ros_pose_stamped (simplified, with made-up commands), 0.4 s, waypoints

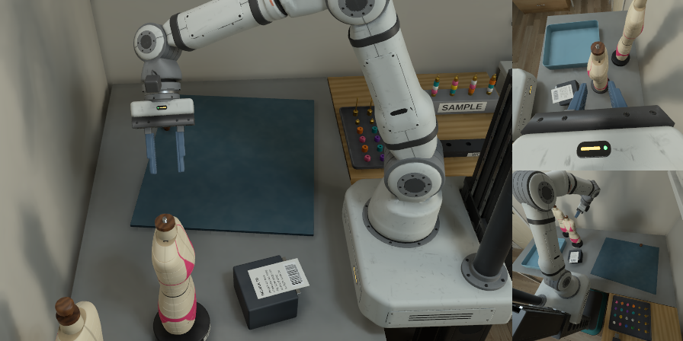R 539 53 373, -4 67 -75, 100 6 0, 39. Base. Camera 404 871 1153, -2 -72 -70, -100 4 0
pose: {position: {x: 0.5389, y: 0.0534, z: 0.3731}, orientation: {x: -0.639, y: -0.681, z: -0.246, w: 0.259}}
gripper: {position: 0.0393}
base: {forward: 0.0000, left: 0.0000, turn_left: 0.000}

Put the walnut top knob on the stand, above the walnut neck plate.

pose: {position: {x: 0.5516, y: -0.0807, z: 0.2956}, orientation: {x: -0.540, y: -0.795, z: -0.155, w: 0.228}}
